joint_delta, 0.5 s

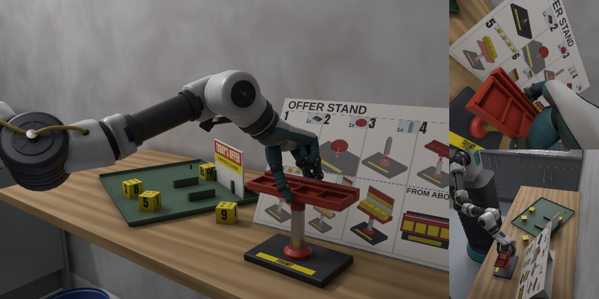R joints 33 51 67 38 -62 -23, 514 -677 143, 3 -36 -93, 100 -4 5, 68, tips 11 4 124, 24 86 126, 7 88 125, -10 43 56, -22 41 51. Torso joints 389. Base. Camera -174 -1105 424, 73 64 -25, 66 -75 -4

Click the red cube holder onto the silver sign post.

R504498498494502498528t503484499i500515500m500514500r500499504l500498505 B500500500
